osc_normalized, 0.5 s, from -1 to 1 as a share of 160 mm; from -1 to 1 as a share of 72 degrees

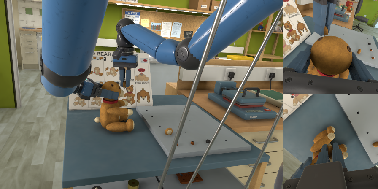R 636 -111 173, 0 -5 -100, -63 -78 4, 13. L 606 -33 151, -2 -95 -30, -100 2 1, 81. Base. Camera -154 304 417, 80 -51 -31, -51 -85 8

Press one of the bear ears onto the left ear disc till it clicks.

[0.152, 0.340, 0.279, 0.096, 0.129, 0.285, 0.99, 0.000, 0.000, 0.000, 0.000, 0.000, 0.000, -0.52, 0.000, 0.000, 0.000]
